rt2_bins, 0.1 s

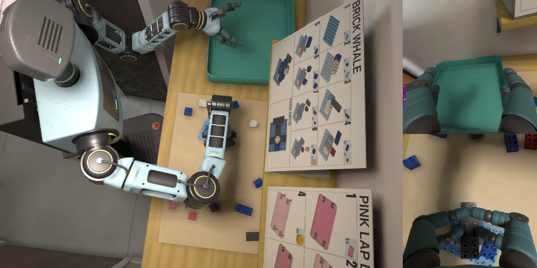R 421 -212 67, -12 -45 -89, -96 26 0, 0, tips 19 -7 108, 19 7 108, -19 18 109, -19 -19 109. L 577 155 277, 88 -7 -47, -22 -93 -28, 112, tips 19 66 131, 19 -66 131, -19 -66 131, -19 66 131. Base. Camera 308 -390 1147, 5 22 -97, 96 -27 -1

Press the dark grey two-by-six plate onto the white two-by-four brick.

0 129 134 127 128 128 113 255 128 128 128 128 128 128 128 128 128 128 128 128 128 128 128 128 128 128 0 128 128 128 128 128 128 128 128 128 128 128 128 128 128 128
